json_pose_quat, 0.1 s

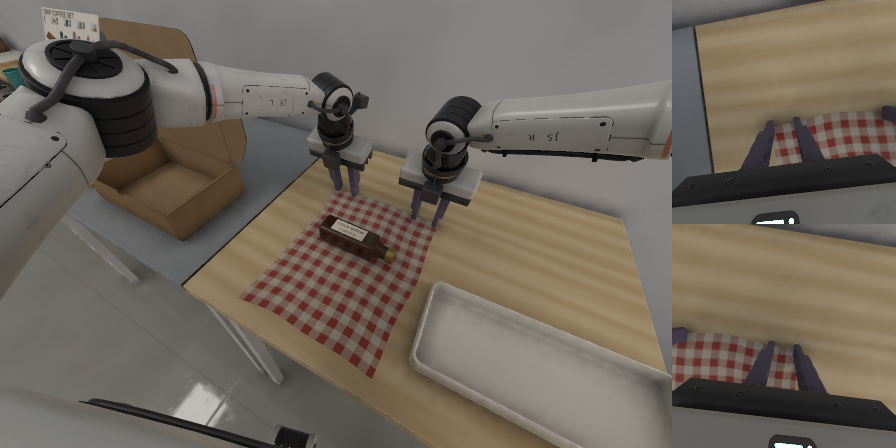R 595 -95 16, 28 -9 -96, -31 -95 0, 36. L 660 99 16, 28 -9 -95, -30 -95 0, 36. Base. Camera 147 17 433, 67 14 -73, 21 -98 0
{"right": {"position": [0.595, -0.095, 0.016], "rotation": [0.022, 0.977, -0.153, 0.148], "gripper": 0.036}, "left": {"position": [0.660, 0.099, 0.016], "rotation": [0.023, 0.977, -0.152, 0.149], "gripper": 0.036}, "base": [0.000, 0.000, 0.000]}

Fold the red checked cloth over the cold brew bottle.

{"right": {"position": [0.595, -0.095, 0.015], "rotation": [0.021, 0.977, -0.153, 0.147]}, "left": {"position": [0.659, 0.099, 0.015], "rotation": [0.024, 0.977, -0.152, 0.147]}}
